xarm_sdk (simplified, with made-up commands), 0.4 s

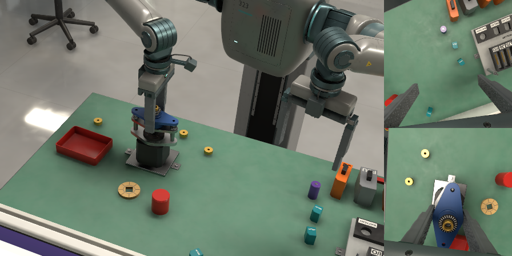R 578 -50 138, 0 0 -100, 97 23 0, 58. L 583 371 265, 0 0 -100, 0 100 0, 128. Camera 1545 633 1051, -68 -40 -62, -56 83 8
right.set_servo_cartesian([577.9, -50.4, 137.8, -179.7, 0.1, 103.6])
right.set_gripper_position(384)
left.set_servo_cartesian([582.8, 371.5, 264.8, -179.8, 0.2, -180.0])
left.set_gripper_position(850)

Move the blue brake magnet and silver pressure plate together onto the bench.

right.set_servo_cartesian([577.3, -50.2, 193.5, -179.9, 0.0, 103.6])
right.set_gripper_position(329)
left.set_servo_cartesian([582.1, 371.4, 265.0, -179.9, 0.2, -180.0])
